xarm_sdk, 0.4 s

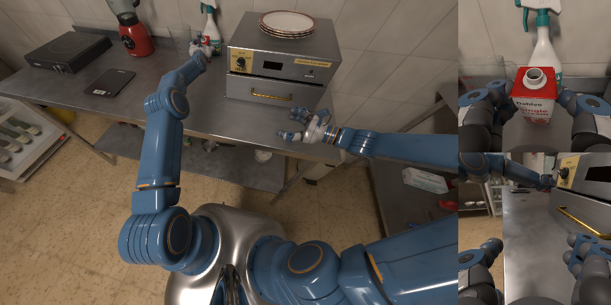R 457 -98 88, 33 92 -21, 94 -34 0, 85, tips 0 -55 116, 15 53 117, -15 53 117. L 856 358 116, 98 20 -6, 20 -98 -3, 47, tips 0 37 116, 15 -34 117, -16 -32 117. Camera 47 17 494, 51 13 -85, 25 -97 0
right.set_servo_cartesian([457.1, -97.8, 87.7, 179.5, -78.1, 70.6])
right.set_gripper_position(633)
right.move_thumb(0.0, -54.8, 116.1)
right.move_index(15.4, 53.0, 117.2)
right.move_middle(-15.2, 53.1, 117.2)
left.set_servo_cartesian([856.2, 357.8, 116.1, -155.6, -85.9, -13.0])
left.set_gripper_position(350)
left.move_thumb(0.0, 36.5, 115.8)
left.move_index(15.3, -34.3, 116.8)
left.move_middle(-15.6, -32.1, 117.4)

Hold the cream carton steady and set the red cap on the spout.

right.set_servo_cartesian([456.9, -97.9, 87.8, 179.4, -78.1, 70.6])
right.set_gripper_position(637)
right.move_thumb(0.0, -55.9, 115.9)
right.move_index(15.4, 53.4, 117.1)
right.move_middle(-15.2, 53.5, 117.2)
left.set_servo_cartesian([855.0, 357.3, 117.3, -157.1, -85.8, -11.6])
left.set_gripper_position(239)
left.move_thumb(0.0, 27.5, 113.3)
left.move_index(14.0, -24.3, 113.3)
left.move_middle(-15.0, -27.4, 116.4)
